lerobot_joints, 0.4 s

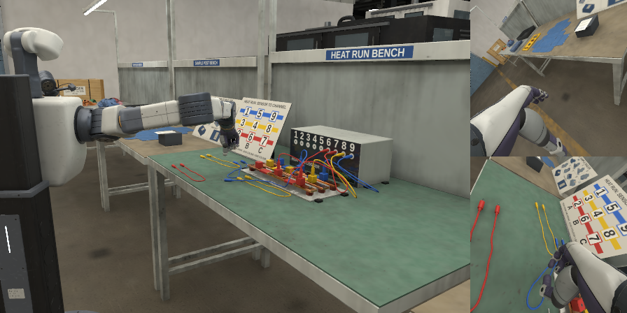R joints 66 119 -73 105 102 -50 -9, 335 -624 895, -8 -3 -100, 99 -10 -7, 6, tips 18 32 106, 18 62 108, 6 43 74, -10 40 66, -21 39 59. L joints 88 36 -64 105 60 -97 60, 582 128 1003, 0 0 -100, -100 0 0, 96, tips 15 12 123, 21 -106 124, 4 -106 125, -13 -107 122, -28 -104 102. Torso joints 570. Base. Camera -1149 -610 1252, 97 -3 -23, -3 -100 0
{"right_j1.pos": 66.3, "right_j2.pos": 118.6, "right_j3.pos": -73.4, "right_j4.pos": 104.9, "right_j5.pos": 102.0, "right_j6.pos": -50.0, "right_j7.pos": -8.5, "right_grip.pos": 7, "right_thumb_x.pos": 18.0, "right_thumb_y.pos": 31.6, "right_thumb_z.pos": 105.8, "right_index_x.pos": 18.1, "right_index_y.pos": 62.4, "right_index_z.pos": 107.5, "right_middle_x.pos": 6.4, "right_middle_y.pos": 43.3, "right_middle_z.pos": 74.3, "right_ring_x.pos": -9.5, "right_ring_y.pos": 40.5, "right_ring_z.pos": 66.2, "right_little_x.pos": -21.0, "right_little_y.pos": 38.8, "right_little_z.pos": 59.3, "left_j1.pos": 87.6, "left_j2.pos": 35.8, "left_j3.pos": -64.4, "left_j4.pos": 104.7, "left_j5.pos": 59.9, "left_j6.pos": -97.5, "left_j7.pos": 59.7, "left_grip.pos": 100, "left_thumb_x.pos": 15.1, "left_thumb_y.pos": 12.0, "left_thumb_z.pos": 123.1, "left_index_x.pos": 21.1, "left_index_y.pos": -105.7, "left_index_z.pos": 124.2, "left_middle_x.pos": 4.0, "left_middle_y.pos": -106.2, "left_middle_z.pos": 125.3, "left_ring_x.pos": -12.5, "left_ring_y.pos": -106.9, "left_ring_z.pos": 121.5, "left_little_x.pos": -28.1, "left_little_y.pos": -104.4, "left_little_z.pos": 102.2, "t1.pos": 569.5, "forward.pos": 0.0, "left.pos": 0.0, "turn_left.pos": 0.0}

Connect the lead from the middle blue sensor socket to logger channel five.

{"right_j1.pos": 80.3, "right_j2.pos": 132.2, "right_j3.pos": -89.6, "right_j4.pos": 99.0, "right_j5.pos": 123.4, "right_j6.pos": -54.0, "right_j7.pos": -29.0, "right_grip.pos": 6, "right_thumb_x.pos": 18.0, "right_thumb_y.pos": 31.4, "right_thumb_z.pos": 105.9, "right_index_x.pos": 18.1, "right_index_y.pos": 62.2, "right_index_z.pos": 107.4, "right_middle_x.pos": 6.4, "right_middle_y.pos": 43.4, "right_middle_z.pos": 74.5, "right_ring_x.pos": -9.6, "right_ring_y.pos": 40.4, "right_ring_z.pos": 65.5, "right_little_x.pos": -21.6, "right_little_y.pos": 39.4, "right_little_z.pos": 58.6, "left_j1.pos": 87.6, "left_j2.pos": 35.8, "left_j3.pos": -64.4, "left_j4.pos": 104.6, "left_j5.pos": 59.8, "left_j6.pos": -97.4, "left_j7.pos": 59.7, "left_grip.pos": 100, "left_thumb_x.pos": 15.1, "left_thumb_y.pos": 12.0, "left_thumb_z.pos": 123.1, "left_index_x.pos": 21.1, "left_index_y.pos": -105.7, "left_index_z.pos": 124.2, "left_middle_x.pos": 4.0, "left_middle_y.pos": -106.2, "left_middle_z.pos": 125.3, "left_ring_x.pos": -12.5, "left_ring_y.pos": -106.9, "left_ring_z.pos": 121.5, "left_little_x.pos": -28.1, "left_little_y.pos": -104.4, "left_little_z.pos": 102.2, "t1.pos": 570.0, "forward.pos": 0.0, "left.pos": 0.0, "turn_left.pos": 0.0}
